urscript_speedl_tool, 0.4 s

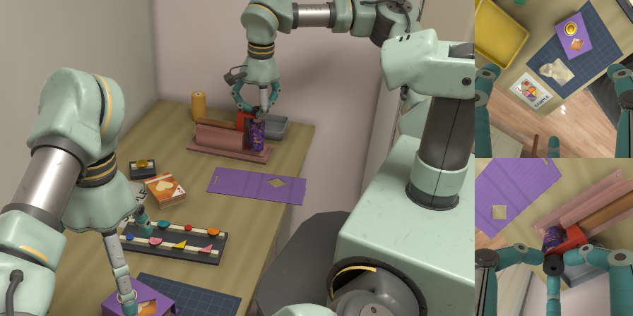R 62 627 1109, 0 100 -1, -18 0 98, 27, tips 0 -22 132, 18 11 132, -18 10 132. L -162 522 508, 0 100 0, 50 0 86, 142, tips 0 82 147, 71 -41 147, -71 -41 147. Base. Camera 744, 1 56 83, 100 -2 0

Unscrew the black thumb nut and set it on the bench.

speedl(in_tool([0.000, 0.002, -0.001, -0.01, 0.00, 2.04]), a=5) # right
rq_move(197) # right
set_thumb([0.000, -0.002, 0.002]) # right
set_index([0.003, 0.000, 0.000]) # right
set_middle([-0.001, 0.002, 0.003]) # right
speedl(in_tool([0.000, 0.000, 0.000, 0.00, 0.00, 0.00]), a=5) # left
rq_move(0) # left
set_thumb([0.000, 0.000, 0.000]) # left
set_index([0.000, 0.000, 0.000]) # left
set_middle([0.000, 0.000, 0.000]) # left
set_base([0.000, 0.000, 0.000])
